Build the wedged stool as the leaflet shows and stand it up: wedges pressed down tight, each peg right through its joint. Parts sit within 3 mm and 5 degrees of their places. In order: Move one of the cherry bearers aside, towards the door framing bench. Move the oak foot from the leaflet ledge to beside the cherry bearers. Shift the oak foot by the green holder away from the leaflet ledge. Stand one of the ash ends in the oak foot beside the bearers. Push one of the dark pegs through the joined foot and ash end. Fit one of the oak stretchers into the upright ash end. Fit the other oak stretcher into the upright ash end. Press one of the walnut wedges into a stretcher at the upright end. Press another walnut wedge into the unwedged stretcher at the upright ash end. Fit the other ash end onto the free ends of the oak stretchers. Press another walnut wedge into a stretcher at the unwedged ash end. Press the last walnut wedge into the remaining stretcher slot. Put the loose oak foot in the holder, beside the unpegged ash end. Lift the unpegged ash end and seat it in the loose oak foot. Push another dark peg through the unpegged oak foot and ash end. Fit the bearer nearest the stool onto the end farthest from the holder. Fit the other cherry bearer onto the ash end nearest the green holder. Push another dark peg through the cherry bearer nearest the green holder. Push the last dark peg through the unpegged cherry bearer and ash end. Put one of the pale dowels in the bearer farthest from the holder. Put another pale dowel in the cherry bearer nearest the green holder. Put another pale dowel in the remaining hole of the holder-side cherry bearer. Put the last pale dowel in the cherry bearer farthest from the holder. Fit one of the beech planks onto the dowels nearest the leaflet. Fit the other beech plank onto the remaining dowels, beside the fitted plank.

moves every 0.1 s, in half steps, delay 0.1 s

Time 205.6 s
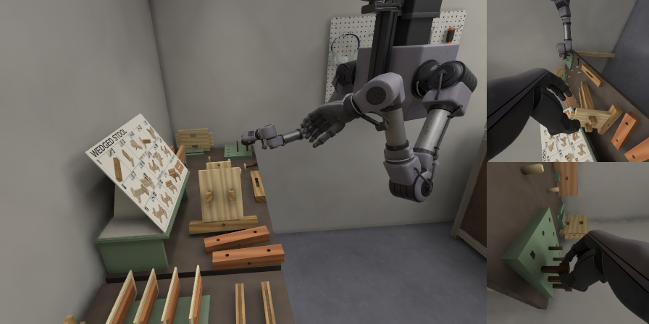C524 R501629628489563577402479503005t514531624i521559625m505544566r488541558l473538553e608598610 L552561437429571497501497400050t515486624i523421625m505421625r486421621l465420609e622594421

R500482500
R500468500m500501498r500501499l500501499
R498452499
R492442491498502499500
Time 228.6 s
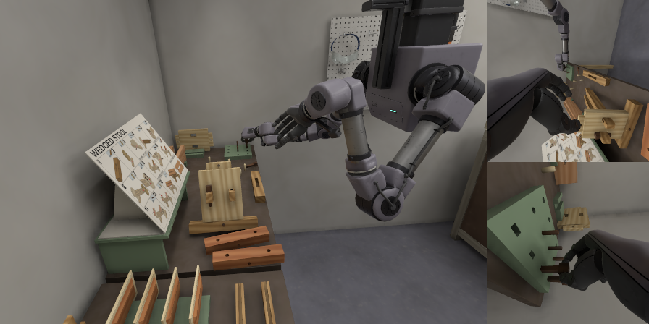C524 R500629641489563577402479503004t514532624i522560626m505544567r489540559l473538554e605596580 L527561438432571519470497405050t515486624i523421625m505421625r486421621l465420609e589594401

R500476500m500500497r500501498l500501498
R500460500
R501452493500502500500
R501450477497504500500m500501499r500501499l500501499
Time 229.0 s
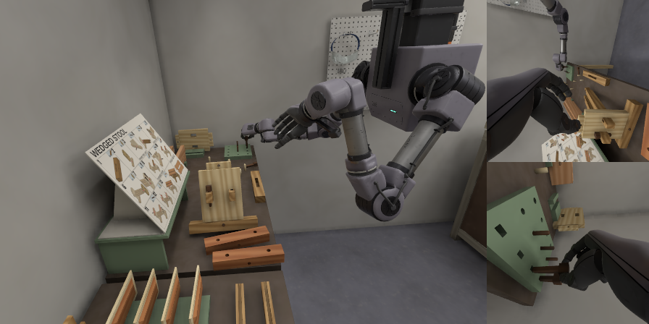C524 R500621641489563577402479504004t513532624i522560625m505544564r488541557l473539552e607596582 L527561438432571519470497405050t515486624i523421625m505421625r486421621l465420609e589594401

R505454457494508500500
R509458437492512501500
R515464423489514501500
R519468422487516503500
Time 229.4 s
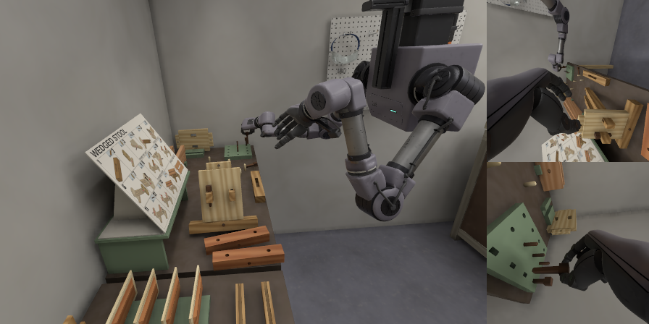C524 R502612628494568573403478512005t513532624i522560625m505545563r488542556l472540551e607598578 L527561438432571519470497405050t515486624i523421625m505421625r486421621l465420609e589594401

R520474433489514501500t506522493r500501500
R516482456492510501500
R509490476494506500500
hold
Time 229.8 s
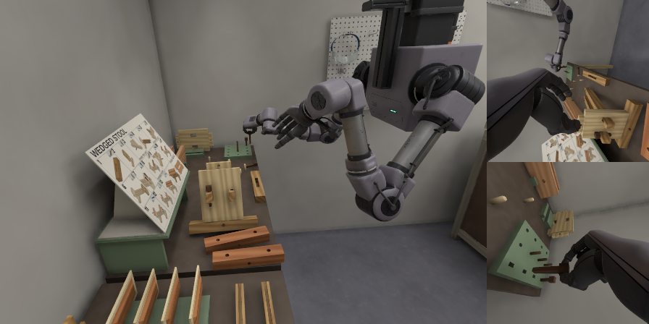C524 R506608617498572569405478521005t513532624i522560626m505545563r488543556l472540551e607601572 L527561438432571519470497405050t515486624i523421625m505421625r486421621l465420609e589594401

hold
hold
Rt507522492 B500503502
B498511506
B496522511
